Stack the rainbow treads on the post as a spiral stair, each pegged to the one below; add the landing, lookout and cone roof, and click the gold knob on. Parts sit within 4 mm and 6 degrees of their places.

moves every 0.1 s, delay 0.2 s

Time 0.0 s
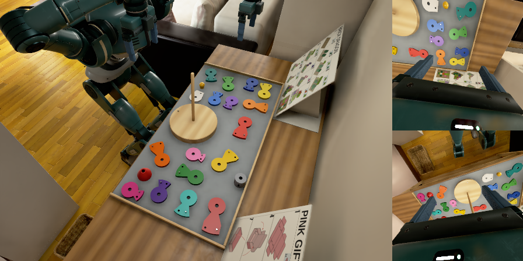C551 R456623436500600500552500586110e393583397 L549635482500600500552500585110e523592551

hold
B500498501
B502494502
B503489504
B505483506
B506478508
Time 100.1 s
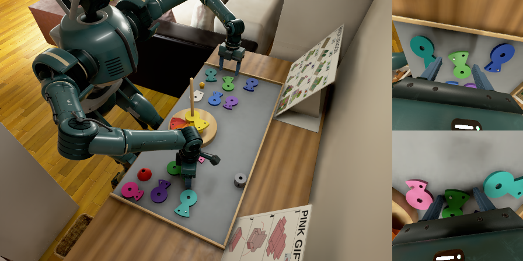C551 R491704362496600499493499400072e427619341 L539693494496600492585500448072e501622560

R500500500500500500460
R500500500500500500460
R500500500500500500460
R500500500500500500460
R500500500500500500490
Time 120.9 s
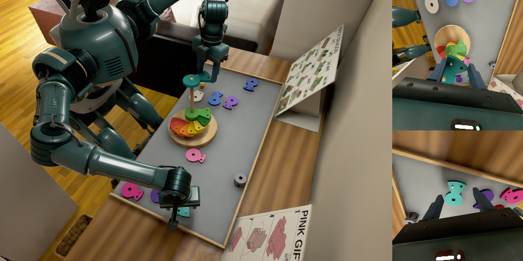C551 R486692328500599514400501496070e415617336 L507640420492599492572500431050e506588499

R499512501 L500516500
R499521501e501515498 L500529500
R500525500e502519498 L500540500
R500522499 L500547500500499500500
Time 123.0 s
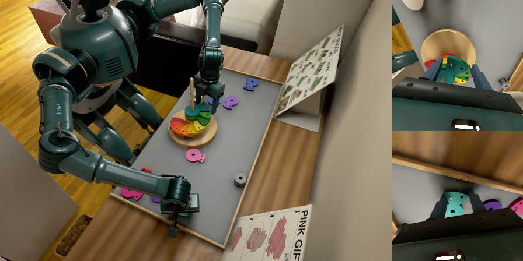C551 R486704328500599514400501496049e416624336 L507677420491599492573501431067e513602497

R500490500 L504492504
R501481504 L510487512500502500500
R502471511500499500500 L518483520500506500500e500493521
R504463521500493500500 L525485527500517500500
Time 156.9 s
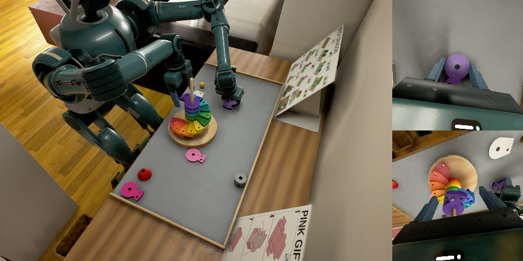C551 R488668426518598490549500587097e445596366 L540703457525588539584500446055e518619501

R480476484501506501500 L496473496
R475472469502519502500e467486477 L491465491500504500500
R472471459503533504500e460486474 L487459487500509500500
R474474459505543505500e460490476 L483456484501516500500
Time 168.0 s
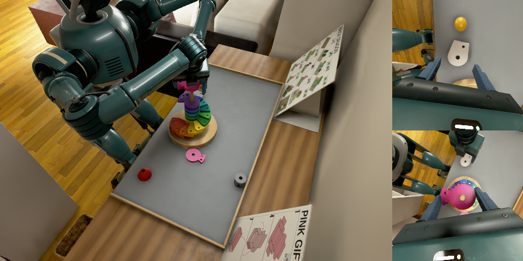C551 R492645418492588547599500516077e435611349 L498692463500600500584500445076e514611532

R499522500e500508498
R499515500
R499510500
R500507500
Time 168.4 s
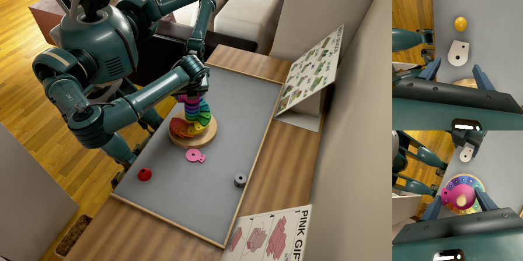C551 R492658418493588547599500516077e435616347 L498692463499600500584501445076e514611532

R500504500500499501500
hold
hold
R499501500500500500517
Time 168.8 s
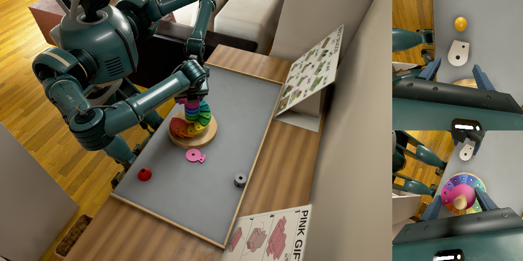C551 R492661417492588547599500516077e435618347 L498692463500600500584500445076e514611532

hold
hold
hold
R501498500
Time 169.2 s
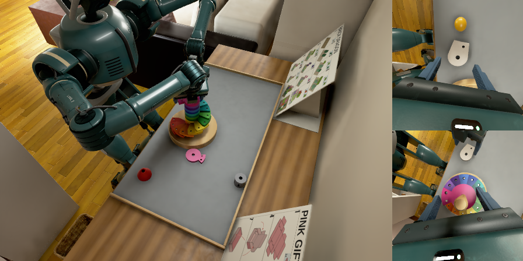C551 R492662417492588547599500517088e435618347 L498692463500600500584500445076e514611532

R501494497
R501488494
R502481488
R503479483
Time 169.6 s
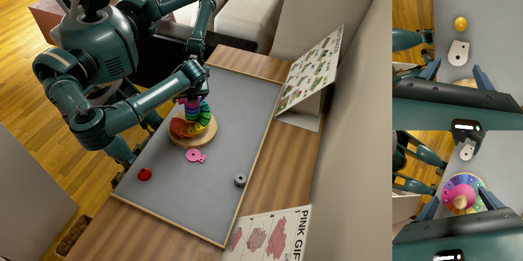C551 R492661417492588547599500517094e435618347 L498692463500600500584501445076e514611532

R504490477500502500500
R505506473500505500500
R506525469500512500500
R507539467500520500500e478513484
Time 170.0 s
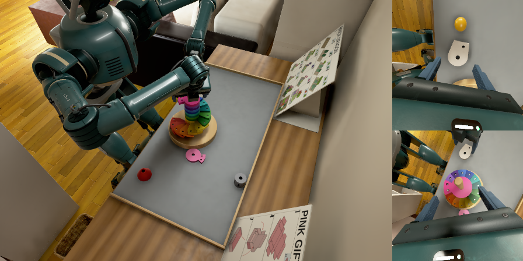C551 R493654410493588547599500516094e433616346 L498692463500600500584500445076e514611532

R507549466500525500500
R507552467500525499500
R506550471500520500500
R504543476499513500500
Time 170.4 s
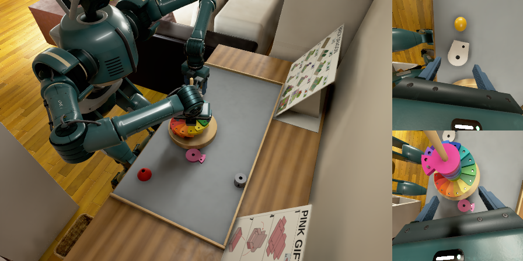C551 R496669395505588547599500489094e424622339 L498692463500600500584500445076e514611532

R503532485499507500500
R501522492
R501513497
R500507499
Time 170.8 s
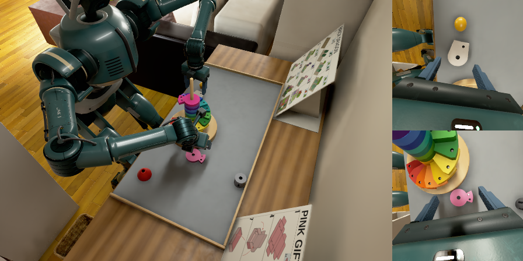C551 R498688385515588545595500467094e418630336 L498692463500600500584500445076e514611532

hold
R500501500
hold
hold
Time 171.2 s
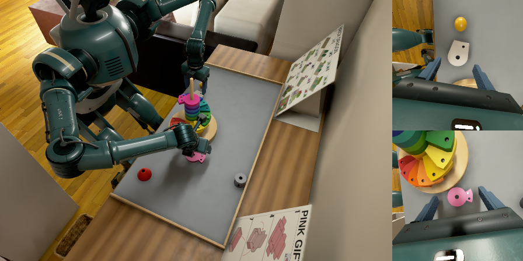C551 R498692384515588545594500467094e418632336 L498692463500600500584500445076e514611531

hold
R500505501
R500511501
R500520500
R500525500
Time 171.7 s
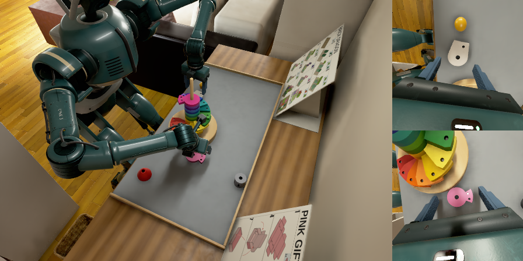C551 R498693385516588544594500467094e418632336 L498692463500600500584500445076e514611531

R500521500
R500514500
R500507500
hold
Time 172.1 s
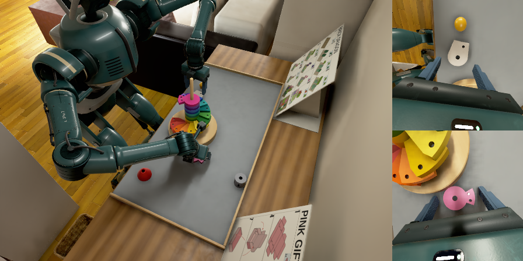C551 R498702385515588544594500467094e419636337 L498692463500600500584500445076e514611531

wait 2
R500499500500500500460
R500500500500500499460
R500500500500500500460
R500500500500500500460e501496500
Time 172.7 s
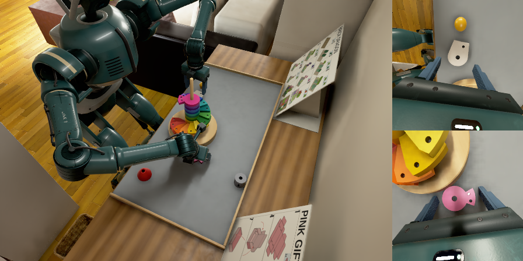C551 R498703385516588544594500467090e420637337 L498692463500600500584500445076e514611531

R500500500500500500460
R500500500500500500490
R500497500500500500490
R500490500500500500490
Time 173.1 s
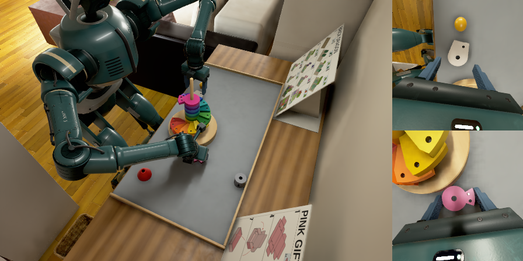C551 R498703385516588544594500467074e420636337 L498692463500600500584501445076e514611532

R500479498
R500467496500501500500
R502455493500505500500
R503444489500512500500
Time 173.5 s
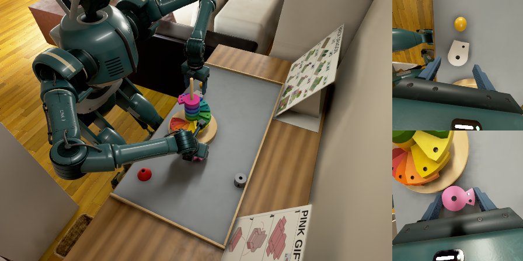C551 R498697384516588544594500467074e419634337 L498692463500600500584500445076e514611532

R503439486500521500500
R504437484500530500500e482469497
R505438482500537500500e481466499
R504437482500542500500
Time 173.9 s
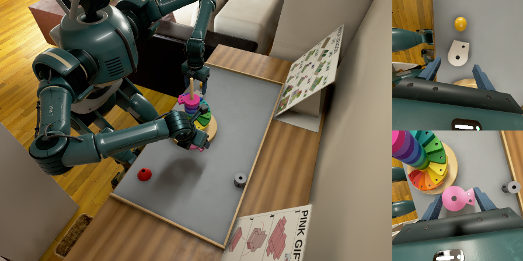C551 R499672379526588539583499445074e413625335 L498692463500600500584501445076e514611532

R501438487501544500500
R498439496501543500500
R494446507500541501500
R489456519500538501500e505460518
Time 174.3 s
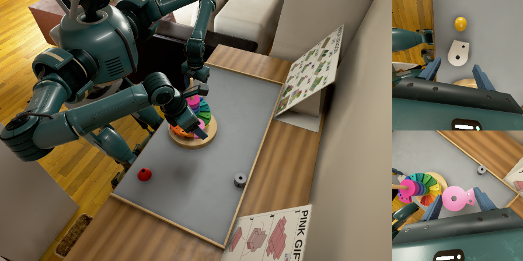C551 R500645372545588516535500406074e406610335 L498692463499600500584501445076e514611532

R485468532500537500500e509458523
R481479542500539500500e515457530
R479488549501541500500e522456539
R477495554501543500500e526457549
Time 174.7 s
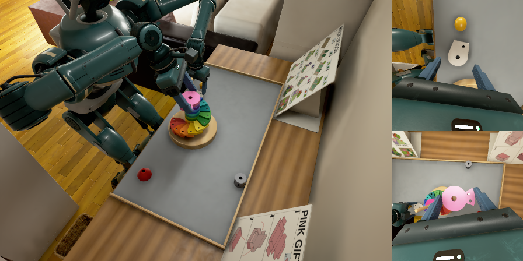C551 R495627383546588489477499403074e408593343 L498692463500600500584501445076e514611531

R478499555501539500500e527462555
R481500552501531500500 L500500500
R489500543501523501500
R500500532501514501500
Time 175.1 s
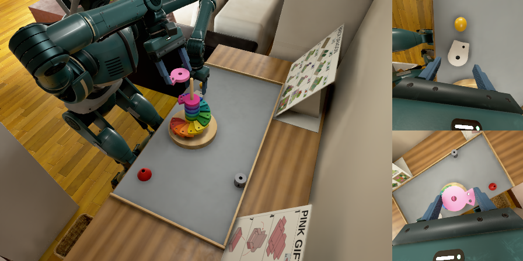C551 R485625406532588465427500432074e419575363 L498692463499600500584501445076e514611531

R512501516501508500500
R523503499501506500500
R525508490
R518513492500501499500
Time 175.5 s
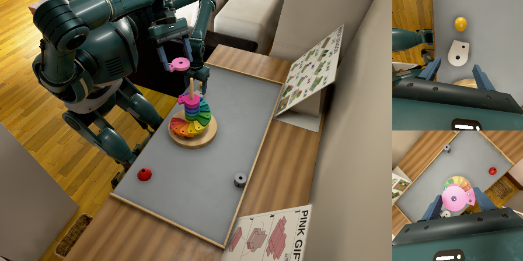C551 R487625417524588460414499449074e427569379 L498692463500600500584500445076e514611531

R509514496
R503511499
R501507499
hold
